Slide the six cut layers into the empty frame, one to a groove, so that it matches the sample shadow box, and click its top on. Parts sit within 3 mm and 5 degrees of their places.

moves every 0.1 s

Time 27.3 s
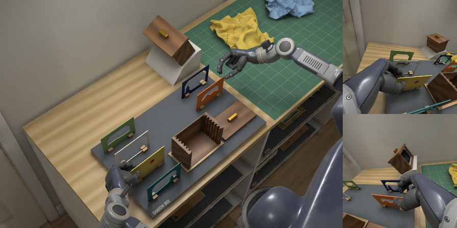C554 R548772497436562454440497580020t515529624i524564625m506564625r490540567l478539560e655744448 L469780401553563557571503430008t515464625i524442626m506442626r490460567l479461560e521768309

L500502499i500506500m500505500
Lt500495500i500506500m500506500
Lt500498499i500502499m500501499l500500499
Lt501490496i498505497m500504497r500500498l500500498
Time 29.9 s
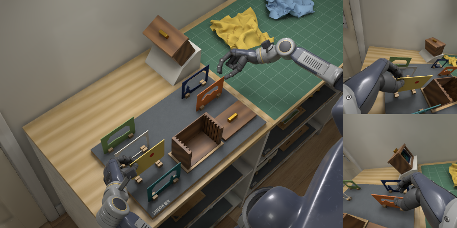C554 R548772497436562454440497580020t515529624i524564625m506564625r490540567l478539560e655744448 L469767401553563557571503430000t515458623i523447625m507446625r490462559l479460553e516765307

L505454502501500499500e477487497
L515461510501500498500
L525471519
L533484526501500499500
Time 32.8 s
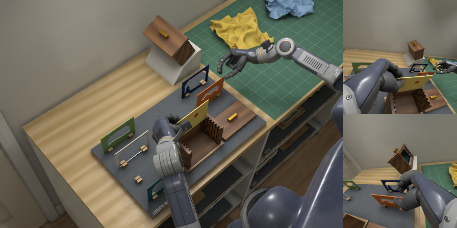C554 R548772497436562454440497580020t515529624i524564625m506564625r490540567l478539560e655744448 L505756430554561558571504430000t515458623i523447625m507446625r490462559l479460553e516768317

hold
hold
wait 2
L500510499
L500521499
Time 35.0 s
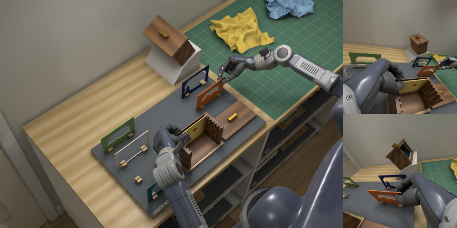C554 R548780497436561454440497580000t515539625i524554626m506555626r490540567l478539560e653748446 L505771430553562558571504430008t515464624i523441625m507441624r490462559l479461553e527772316

R500500499t501508497i499496498m500496497r500500498l500500499 L494482499e481493500
Rt502517493i498493496m500493495r500500497l501500497 L479483499t500503501m500498501l500500502e472489500
Rt502523490i497491495m499490494 L463489499500500499500m500501501l500500502e466486500
Rt502521490r500500497 L455495499m500502500r500499501e466484501
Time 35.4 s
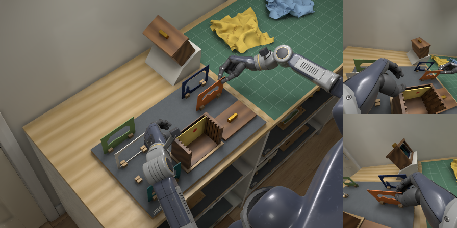C554 R548781497436562454440497580000t515541624i524553625m507554625r490540564l479539558e653748446 L496765430554562557571503430021t515471624i523436625m507434626r490461564l479461557e515767316

Rt502521491i497489496m499489495r500500497l501500497 L452498499r500499501l500500502e470484502
R501499499 L452500499r500499501e473483504
Rm499489494r500500497 L453500499501499500500r500500502e475483506
Rr500500497l500500498 L453500500l500500501
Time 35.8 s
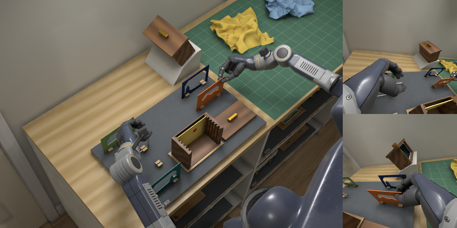C554 R548781497436562454440497580000t515541624i523553625m507553625r490540561l479539555e653748446 L477765431554561557571503430020t515471625i523436625m507435625r490460565l478461559e503760318

L452501500
Rr500501497l500500498 L452501499500500499500
L454502499
L458506500
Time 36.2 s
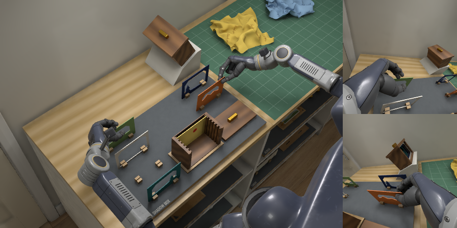C554 R548780497436562454440497580000t515541624i523552625m504553625r491540558l479539553e653748446 L453765431555560558571502430020t515471625i523436625m507435625r490460566l478461559e493751324

Rr499501499l500501499 L464512500
L478517499
L492518499
Rr500501499l500501499 L499511499
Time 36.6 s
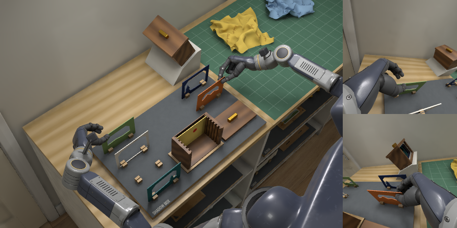C554 R547780497436562454440497580000t515541624i523552625m504553625r490541557l479540552e653748446 L442771431555560558571502430020t515471625i523436625m507435625r490460566l478461559e490747331

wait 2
Rr500498501
Rl500501500
Rr500498501
Rr500498501
Rr500498501
hold
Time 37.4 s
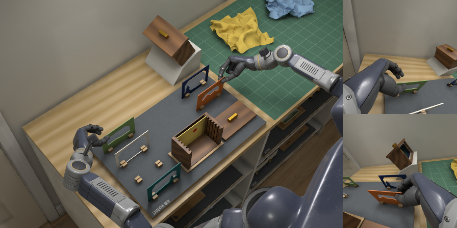C554 R548780497436562454440497580000t515541624i523552625m504553625r490538558l478542551e653748446 L442773431555560558571503430020t515471625i523436625m507435625r490460566l478461559e490747331

hold
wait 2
R501488499
R501475499e506488508
R501462500e508481512
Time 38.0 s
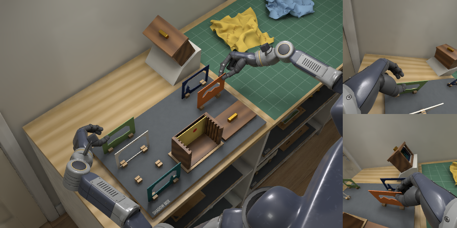C554 R548775497436562454440497580000t514541624i523553625m504553625r490538558l478542551e655746447 L442773431555560558571503430020t515471625i523436625m507435625r490460566l478461559e490748331

R501453498499500501500e508478513
R500449496e508475513
R497451491499500501500e507476512
R492463476498499501500e507483507
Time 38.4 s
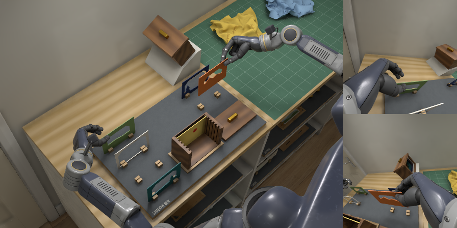C554 R547754495435561454440497580000t514541624i523553625m504553625r490538558l478542551e659735452 L442773431555560558571503430020t515471625i523436625m507435625r490460566l478461559e490747331

R487477462
R484490454499500501500
R483498450498500501500e504496500
R483501449
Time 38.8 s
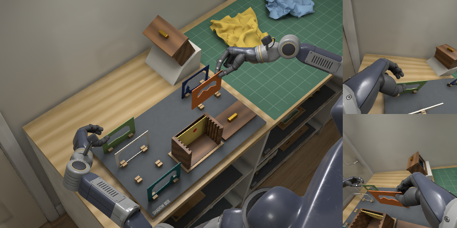C554 R539749473435559452440499580000t514541624i523553625m504553625r490538558l478542551e662732452 L442773431555560558571503430020t515471625i523436625m507435625r490460566l478461559e490747331

R484502450
R483502451499500501500
R484501453498500501500
R487501462
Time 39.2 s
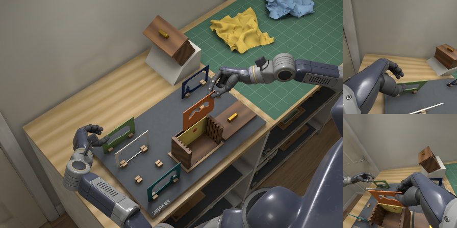C554 R532749453435557451439500580000t514541624i523553625m504553625r490538558l478542551e660734453 L442773431555560558571503430020t515471625i523436625m507435625r490460566l478461559e490747331

R492500475
R497500487
R500499496e498499502
Re499496503
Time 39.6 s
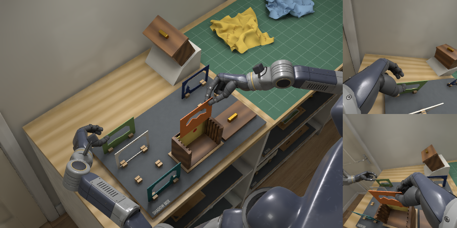C554 R530750448435557451440500580000t514541624i523553625m504553625r490538558l478542551e657738452 L442773431555560558571503430020t515471625i523436625m507435625r490460566l478461559e490748331

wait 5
R501500499
hold
R501500499
hold
hold
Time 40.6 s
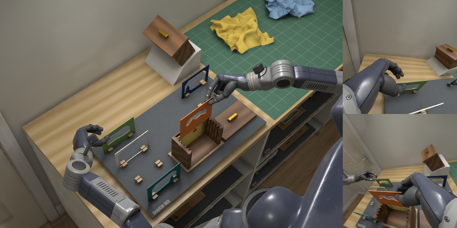C554 R530750448435557451440500580000t514541624i523553625m504553625r490538558l478542551e657737452 L442773431555560558571503430020t515471625i523436625m507435625r490460566l478461559e490747331

R501502499500499504500
R501505500500499507500
R501505500
R501504499
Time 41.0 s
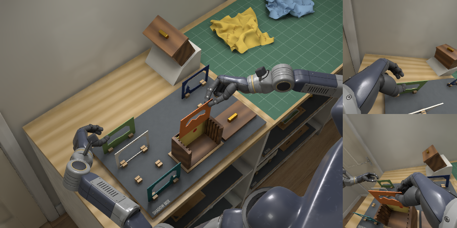C554 R530751448432553450439496579000t514541624i523553625m504553625r490538558l478542551e659740450 L442773431555560558571503430020t515471625i523436625m507435625r490460566l478461559e490747331

R501504500
R501506500
R501505500
R502502500501500500500
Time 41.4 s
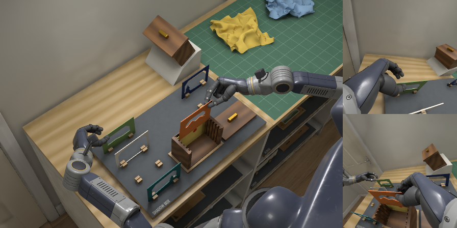C554 R530754448432553450439496579000t514541624i523553625m504553625r490538558l478542551e659741449 L442773431555560558571503430020t515471625i523436625m507435625r490460566l478461559e490747331

R501501499502500499500
R500501498502500498500
R499503498502500498500
R499505498502500498500
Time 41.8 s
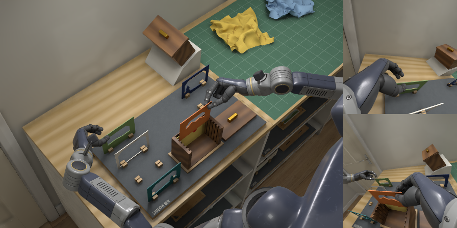C554 R530755448433556451439495579000t515541624i523553625m504553625r490538558l478542551e658741449 L442773431555560558571503430020t515471625i523436625m507435625r490460566l478461559e490747331

R500504498
hold
hold
hold
hold
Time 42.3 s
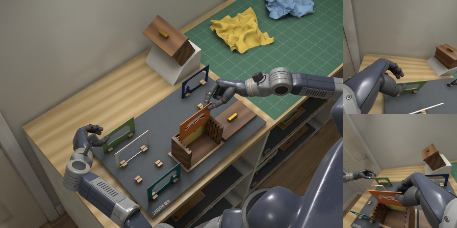C554 R529756448434557452439495579000t515541624i523553625m504553625r490538558l478542551e658742449 L442773431555560558571503430020t515471625i523436625m507435625r490460566l478461559e490747331

R501510499
R501520499
R501524499e500506495
R501525500e500504496
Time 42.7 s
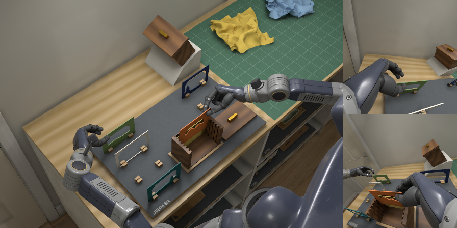C554 R529765447434557452439496579000t515541624i523553625m504553625r490538558l478542551e658744447 L442773431555560558571503430020t515471625i523436625m507435625r490460566l478461559e490748331

R501520500e499504497
R501514499e499503498
R501507499e498501500
hold
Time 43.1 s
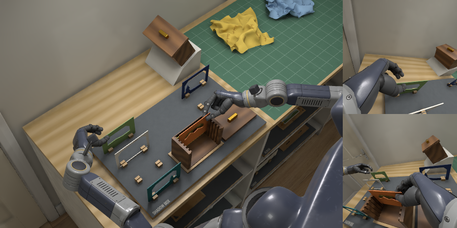C554 R529770447434557452439495579000t515541624i523553625m504553625r490538558l478542551e658746445 L442773431555560558571503430020t515471625i523436625m507435625r490460566l478461559e490747331

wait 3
R501499500
hold
R501499500
hold
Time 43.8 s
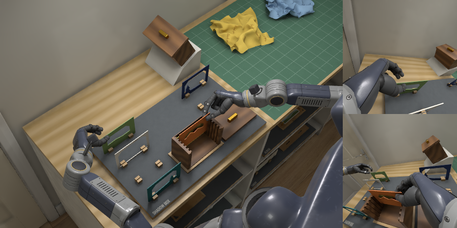C554 R529770448434557452439495579000t515541624i523553625m504553625r490538558l478542551e658746445 L442773431555560558571503430020t515471625i523436625m507435625r490460566l478461559e490747331

hold
R501500500t501511496i499495498m500495497 L501508499t500494500i500503500m500505500
Rt499500500i500499500m500499500 L501517499
Rt500499500i500502500m500502500 L501517500501500500500t500494500i500504500m500505500
Rt500498500i500503500m500503500 L501512500t500494500i500504501m500505500
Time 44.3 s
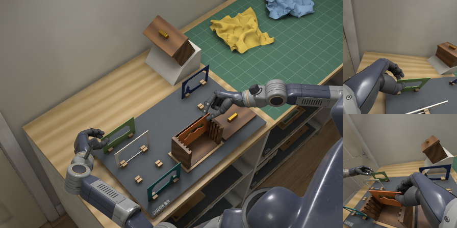C554 R529770448434557452439495579000t514539625i523554626m504554625r490538558l478542551e658745445 L442779431555560558571503430011t515465625i523439625m507440625r490460566l478461559e491749332

Rt500497500i500504500m500504500 L501507499t500495500i500504500m500505500
R501498499t500492500i500509500m500508500r500500502l500499501 Lt500495500i500505500m500505500
R501490501t500491500i500509500m501508500r500501505l501498505 Lt500495500i500506500m500505500
R502482507500500499500t501493500r500501504l500499503 Lm500505500
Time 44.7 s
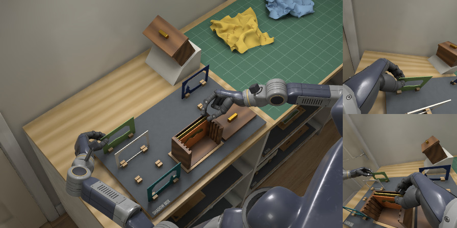C554 R529769448434557452439495579014t514533624i523562626m504561625r490538560l478541553e658745446 L442781431555560558571503430001t515460625i523445626m507445626r490460566l478461559e492749333

R503485523i500503500m502503501l501498505 Lt500498499i500504499m500501499
R503492538r500500502l500499504 Lt501489496i499503498m499504497r500499499l501500499
R504497546r500500502 Lt502480492i499506497m499508495r500500497l501500497
R504499549501501499500 Lt503475489i498509496m499511494
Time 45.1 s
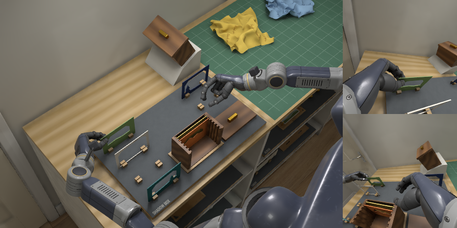C554 R531765463435558452439496579020t515530624i523565626m506564626r490539564l478539558e658730456 L442781431555560558571503430000t515459625i523446625m506446625r490460565l479461558e492749333

R504499549r500501501l500500501 Lr500500497
R504499546r500501501 Lt502478490i497510495r500500497l500500498
R504500546 Ll500500498
R504501547r500501501 Lm498512494r500500497l500499498
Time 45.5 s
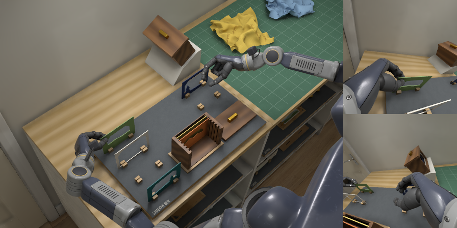C554 R532765485435559453439496579020t515529624i523565626m506564626r490539565l478539559e653734456 L442781431555560558571503430000t515458624i523446625m508446625r491460562l479460555e492749332

R504501547500501499500 Li498510496r500500497l501499498
R504501547e476497510
R504506543e474496510 Lr499499497l500499498e497496500
R503512536e472500507
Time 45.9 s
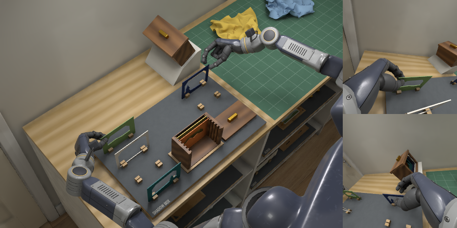C554 R534766506435559452439497579020t515529624i523565626m506564626r490540566l478539559e643734459 L442781431555560558571503430000t515458624i523446625m509446625r491460559l479459553e491749332

R502516522501501499500
R502518508 L501499499r500499499l500499498
R501511501
hold
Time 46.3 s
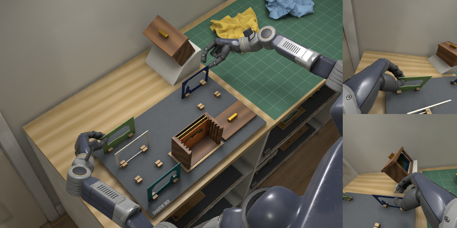C554 R534773512435560453440497580020t515529624i523565626m506564626r490540566l478539559e637737459 L442781431555560558571503430000t515458624i523446625m509446625r490459557l478458551e491749332

Lt503478490r500499499
hold
R501499500 Lr500502501
Lm497510495
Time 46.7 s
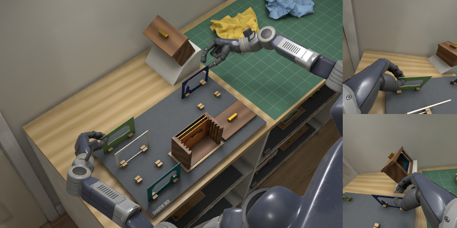C554 R534773512435560454440497580020t515529624i523565626m506564626r490540566l478539559e637737459 L442781431555560558571503430000t516458624i523446625m509446625r490459557l478458551e491749332

hold
Lr500502501
hold
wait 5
L501487499
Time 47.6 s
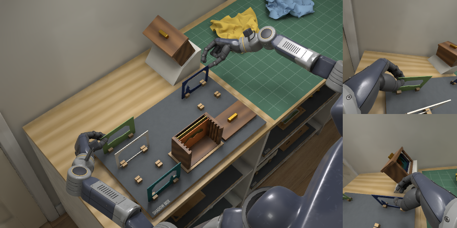C554 R534773512435560454440497580020t515529624i523565626m506564626r490540566l478539559e637736459 L442781431555560558571503430000t515457624i523446625m507446625r490462558l478458551e491749332

L501474499
L500461499
L501451499
L505447498501500499500e489486492
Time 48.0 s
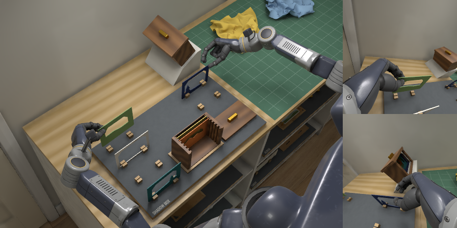C554 R534773512435560454440497580020t515529624i523565626m506564626r490540566l478539559e637736459 L442765431555560559571503430000t515457624i523446625m507446625r490462558l478458551e489746329

L513451498e492489490
L528465497501500499500e501502486
L544480495e510514482
L552492494501501499500e517521481
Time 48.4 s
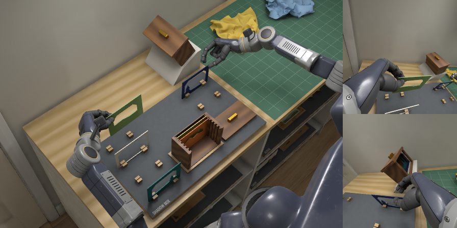C554 R534773512435560453440497580020t515529624i523565626m506564626r490540566l478539559e637737459 L454749430555559559572503430000t515457624i523446625m507446625r490462558l478458551e489746322

L554498495502501499500e521522484
L554501495e523522487
L554501495e524521489
L554502494501501499500e525520492
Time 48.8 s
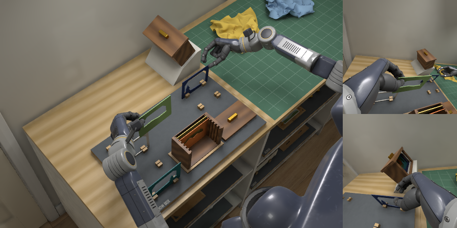C554 R534773512435560453440497580020t515529624i523565626m506564626r490540566l478539559e637736459 L478749428555557560572504430000t515457624i523446625m507446625r490462558l478458551e499756315

L554501494e526519494
L553501494e528519496
L551501495501500499500e529518499
L541501496
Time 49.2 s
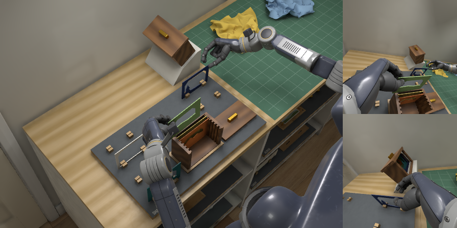C554 R534773512435560453440497580020t515529624i523565626m506564626r490540566l478539559e637737459 L501750426556556561572504431000t515457624i523446625m507446625r490462558l478458551e513765313

L528501496
L514500498
hold
L500500499
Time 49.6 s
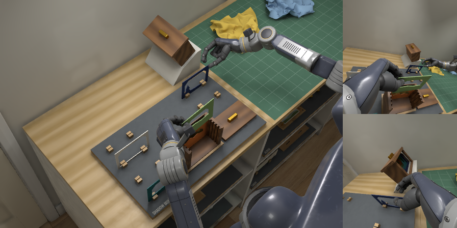C554 R534773512435560453440497580020t515529624i523565626m506564626r490540566l478539559e637737459 L509750425556556561572504430000t515457624i523446625m507446625r490462558l478458551e518768313

hold
hold
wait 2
L500503498501501501500
L500507498503501501500
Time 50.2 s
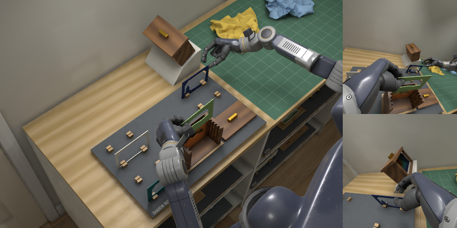C554 R534773512435560454440497580020t515529624i523565626m506564626r490540566l478539559e637737459 L509750425556556561571504430000t515457624i523446625m507446625r490462558l478458551e519768313

L500508499
L500507499
L499505498
L499503497500500501500
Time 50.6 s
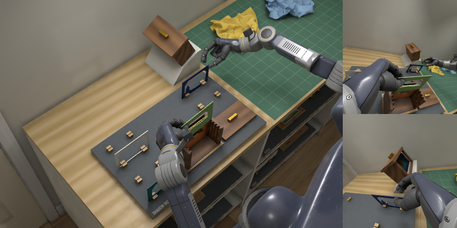C554 R534773512435560454440497580020t515529624i523565626m506564626r490540566l478539559e637737459 L508754425557555562571506430000t515457624i523446625m507446625r490462558l478458551e523770312

L500501498499500502500
L502501500498500502500
L503503501498500502500
L503505500498500502500
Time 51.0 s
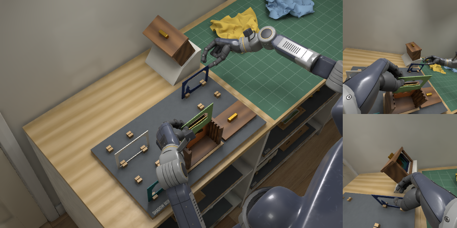C554 R534773512435560454440497580020t515529624i523565626m506564626r490540566l478539559e637737459 L509755425555558561571507430000t515457624i523446625m507446625r490462558l478458551e523770313

L502504499
hold
L500500499
hold
hold
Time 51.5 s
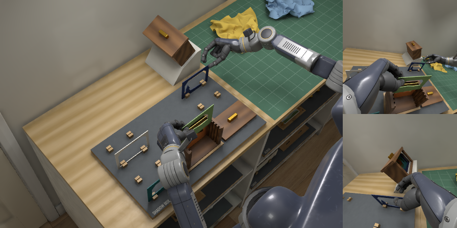C554 R534773512435560454440497580020t515529624i523565626m506564626r490540566l478539559e637737459 L509756425554559560571507430000t515457624i523446625m507446625r490462558l478458551e523770313

L500510499
L500521499
L500525499500501500500e517504498
L500525499e516503499
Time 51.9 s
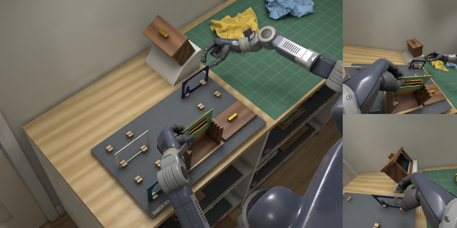C554 R535773512435560454440497580020t515529624i523565626m506564626r490540566l478539559e637736459 L509764425555559559570506429000t515457624i523446625m507446625r490462558l478458551e529772312

L500521499e516504501
L501515499e511503502
hold
L500501498
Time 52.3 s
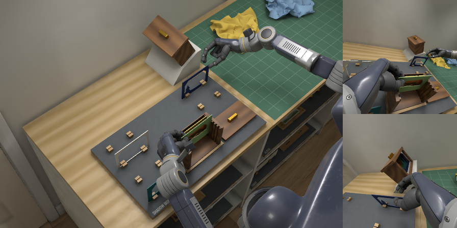C554 R534773512435560453440497580020t515529624i523565626m506564626r490540566l478539559e637737459 L509771425555559559570506429000t515457624i523446625m507446625r490462558l478458551e535773313

L500500498
hold
Lt502483493i499508497m499508496
L500500499t501494498i500503499m500503499
L500501499t500501500i500499500m500499500
Lt500502500i499498500m500498500
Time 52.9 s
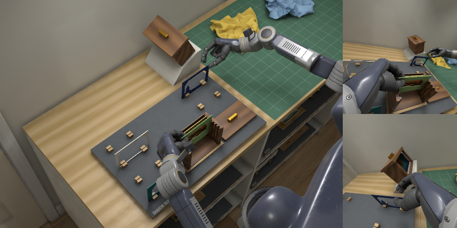C554 R534773512435560454440497580020t515529624i523565626m506564626r490540566l478539559e637736459 L509771425555559559570506429000t515459624i523445625m507445625r490462558l478458551e535773313

Lt500503500i500497500m500496500
Lt500504500i500496500m500496500
L500498498t500511500i500491500m500492500r500499503l500502504
L499488496t500509500i500494500r500500503l500502503
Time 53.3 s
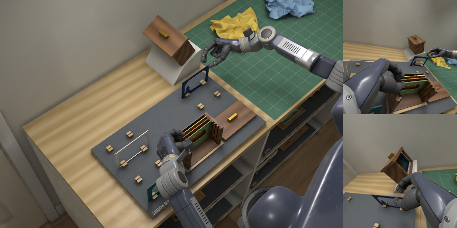C554 R534773512435560453440497580020t515529624i523565626m506564626r490540566l478539559e637736459 L509770425555559559570506429013t515466624i523438625m507439625r490462560l478459552e535773313

L496479491i501496500r500498505l501502506
L487483477499500501500r500499504l500501503
L476491463498499501500l500500503e499497488
L472497457498499500500m499500500r500500502l500500502
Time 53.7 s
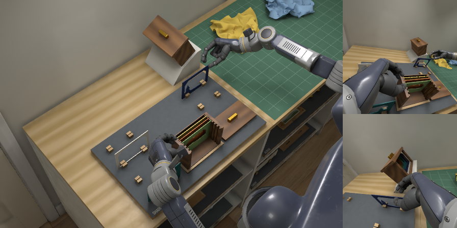C554 R534773513435560453440497580020t515529624i523565626m506564626r490540566l478539559e637736459 L501764414553561559571506430019t515470624i524436625m507436625r491461564l478460557e533772310

L471500455498500500500
L471501455498500501500r500499501l500500502
L471502456498500501500r500499501e493494483
L473506459498500501500e493494484
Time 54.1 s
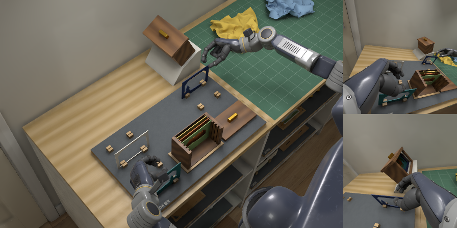C554 R534773512435560453440497580020t515529624i523565626m506564626r490540566l478539559e637737459 L488765395552563557571504430020t515470624i524436625m506436625r491460565l478460559e534771304

L476511463498500500500l501501501e500499497
L485517476e507504511
L495519490499501500500e510506515
L499513497
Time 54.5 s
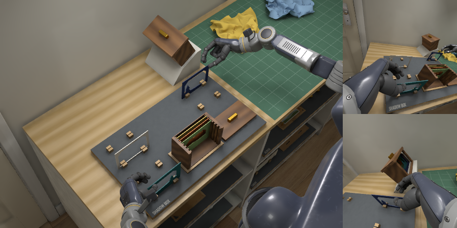C554 R534773512435560454440497580020t515529624i523565626m506564626r490540566l478539559e637736459 L482772386553564556571503430020t515470624i524436625m506436625r491460566l479461560e536772306

hold
L501500499
hold
hold
hold
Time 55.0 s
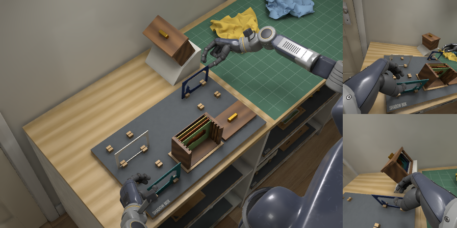C554 R534773512435560454440497580020t515529624i523565626m506564626r490540566l478539559e637736459 L482773386553564556571503430020t515470624i524436625m506436625r491460566l479461560e537772307

L500509499t500495500i500505500m500505500e506503508
L500517499e511504515
L501517500t500495500i500505500m500505500e510503511
L501513499t500495500i500505500m500505500e506502505
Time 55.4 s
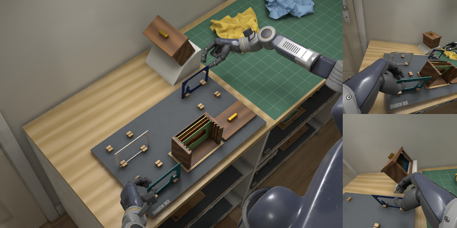C554 R534773512435560454440497580020t515529624i523565626m506564626r490540566l478539559e637736459 L482779386553564556571503430010t515466624i524441625m506440625r491460566l479461560e540774311

L500507499t500496500i500505500m500505500e503501502
L500502499t500496500i500505500m500505500e501500500
Lt499495500i500506500m500505500e500500499
Lt499495500m500505500
